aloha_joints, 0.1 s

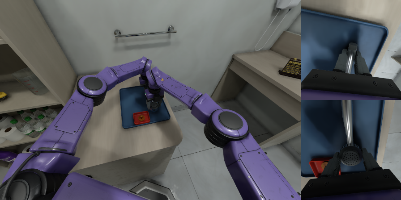R joints 90 -15 85 41 61 105 -12, 552 121 42, 0 0 -100, 58 -82 0, 59. L joints 98 16 60 42 94 87 24, 682 193 22, 5 -8 -100, 48 -87 10, 24. Torso joints 631. Base. Head 16 48. Camera 126 22 566, 65 19 -74, 27 -96 0
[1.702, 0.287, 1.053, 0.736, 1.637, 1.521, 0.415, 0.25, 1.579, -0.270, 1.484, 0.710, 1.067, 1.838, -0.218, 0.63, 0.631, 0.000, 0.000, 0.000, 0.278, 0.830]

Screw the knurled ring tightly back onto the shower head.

[1.701, 0.284, 1.052, 0.731, 1.637, 1.525, 0.414, 0.15, 1.561, -0.268, 1.523, 0.714, 1.008, 1.862, 0.397, 0.53, 0.631, 0.000, 0.000, 0.000, 0.276, 0.830]
